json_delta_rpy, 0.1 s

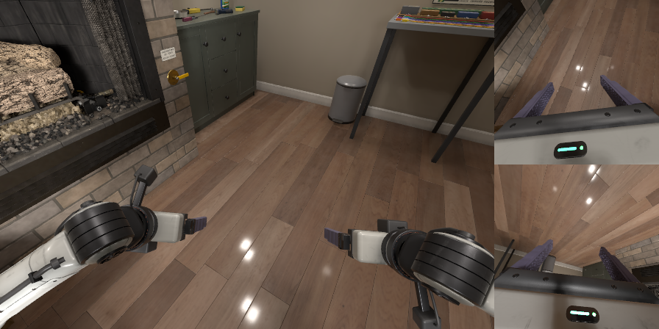R 464 -212 612, 64 0 -77, 0 100 0, 118. L 464 208 616, 64 0 -77, 0 -100 0, 118. Base. Head 6 40. Camera 154 8 1065, 76 8 -64, 10 -100 0

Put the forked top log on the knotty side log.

{"base": {"forward": -21.1, "left": 0.6, "turn_left": -1.7}}
